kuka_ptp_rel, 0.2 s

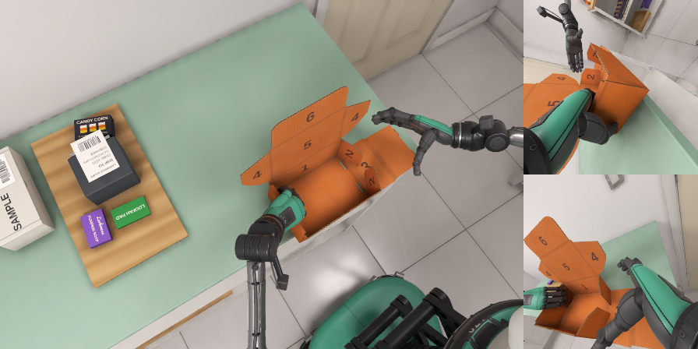R joints 25 86 -32 123 110 -11 45, 494 -183 103, 14 91 -39, 98 -17 -5, 96, tips 15 -36 107, 21 129 107, 4 130 109, -13 128 107, -30 123 85. L joints 52 42 -39 100 83 -68 -73, 553 104 37, 48 -12 -87, 19 98 -3, 4, tips 16 -39 122, 21 -59 124, 4 -58 125, -12 -58 121, -27 -59 109. Torso joints 229. Base. Camera 393 317 962, 26 -24 -94, -63 -78 2

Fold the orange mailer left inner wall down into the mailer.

R: PTP_REL {A1 -0.19, A2 1.36, A3 -1.83, A4 1.76, A5 -7.65, A6 4.37, A7 4.46}
L: PTP_REL {A1 1.20, A2 -1.36, A3 -0.28, A4 -2.62, A5 0.78, A6 -0.97, A7 -2.15}
L: GRIP(0.0)
